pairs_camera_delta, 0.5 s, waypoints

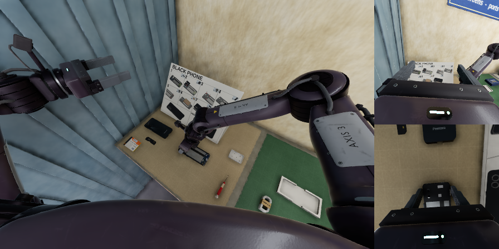R -11 113 711, -24 42 87, 54 -69 48, 72. L -198 -162 375, 78 -47 43, 63 59 -51, 110. Base. Head 5 54. Camera 1513, 0 -59 -81

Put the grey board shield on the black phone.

R: position x=+0 y=-5 z=-6 rotation rx=-0.1 ry=+0.0 rz=+0.0 grip=-40 | L: position x=+0 y=+0 z=+0 rotation rx=+0.1 ry=+0.0 rz=+0.0 | base forward=+0 left=+0 turn_left=+0.0 | head pan=+0.1 tilt=+0.0
